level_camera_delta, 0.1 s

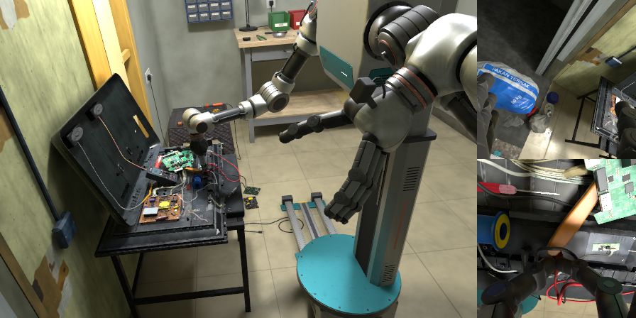R -206 768 1231, 5 100 -1, -26 2 96, 0, tips 0 -10 144, 23 100 132, 0 5 144, -23 100 132. L 90 267 406, -75 66 -6, -36 -33 87, 126, tips 0 76 145, 23 -74 147, 0 -74 147, -23 -74 147. Base. Camera 855, -3 51 86, 100 7 0

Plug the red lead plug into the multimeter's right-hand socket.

R500500500500500500503t500498501i500503497m500505502r500503497 L500500500 B500500500
